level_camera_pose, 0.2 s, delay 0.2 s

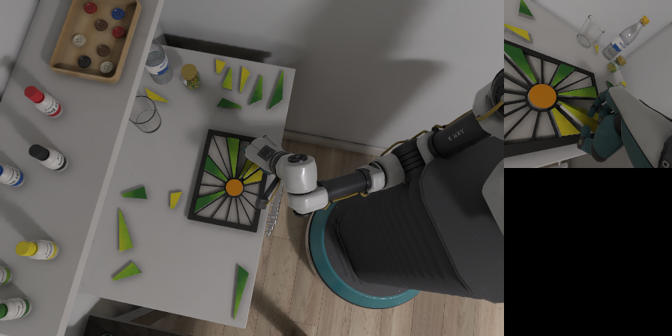R 13 1004 269, 1 100 8, -74 -5 67, 8, tips 18 30 107, 18 62 108, 7 45 63, -10 43 56, -22 42 51. Base. Camera 1038, -1 97 25, 100 1 0
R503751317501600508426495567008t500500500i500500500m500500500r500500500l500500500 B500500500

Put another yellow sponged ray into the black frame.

R504752317501600508428496569000t500506497i501493497
